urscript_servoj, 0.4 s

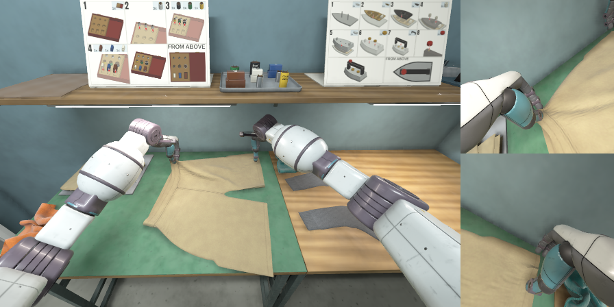R joints 91 23 -62 65 -144 65 -137, 983 -137 834, 0 -1 -100, 100 -7 0, 72, tips 21 11 154, 30 104 155, 5 104 154. L joints 70 32 -30 86 35 -75 18, 888 275 865, 0 0 -100, -100 9 0, 0, tips 23 -48 152, 30 -68 154, 6 -65 153. Torso joints 435. Base. Head 0 37. Camera 224 0 1403, 80 0 -60, 0 -100 0
servoj([1.5841, 0.4092, -1.0888, 1.1340, -2.5130, 1.1360, -2.3870]) # right
rq_move(100) # right
set_thumb([0.021, 0.011, 0.154]) # right
set_index([0.030, 0.104, 0.155]) # right
set_middle([0.005, 0.104, 0.154]) # right
servoj([1.2279, 0.5670, -0.5160, 1.4970, 0.6148, -1.3098, 0.3122]) # left
rq_move(255) # left
set_thumb([0.023, -0.048, 0.152]) # left
set_index([0.030, -0.068, 0.154]) # left
set_middle([0.006, -0.065, 0.153]) # left
set_torso([0.435])
set_base([0.000, 0.000, 0.0000])
set_head([0.0003, 0.6477])

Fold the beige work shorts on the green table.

servoj([1.5769, 0.3992, -1.0954, 1.1125, -2.5231, 1.1067, -2.3861]) # right
set_thumb([0.021, 0.012, 0.153]) # right
set_middle([0.005, 0.105, 0.155]) # right
set_thumb([0.024, -0.070, 0.143]) # left
set_index([0.029, -0.051, 0.147]) # left
set_middle([0.006, -0.060, 0.150]) # left
